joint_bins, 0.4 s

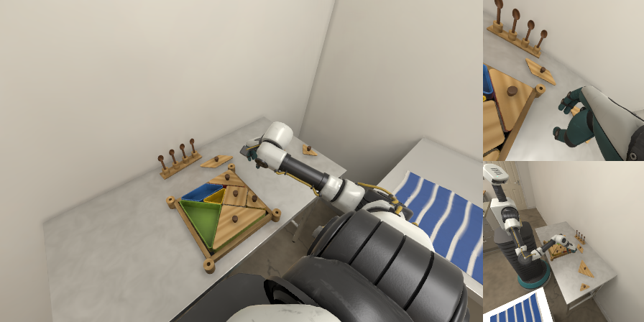R joints -6 52 114 32 -69 34, 431 -441 966, -2 -3 -100, 97 -23 -1, 34, tips 15 22 124, 24 71 125, 7 71 125, -10 40 66, -21 39 59. Torso joints 427. Base. Head -40 46. Camera 54 -58 1530, 53 -44 -72, -64 -77 0

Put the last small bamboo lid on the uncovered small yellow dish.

143 141 70 127 143 159 90 128 128 128 128 128 128 128 128 128 128 128 128 128 128 128 128 128 128 128 128 128
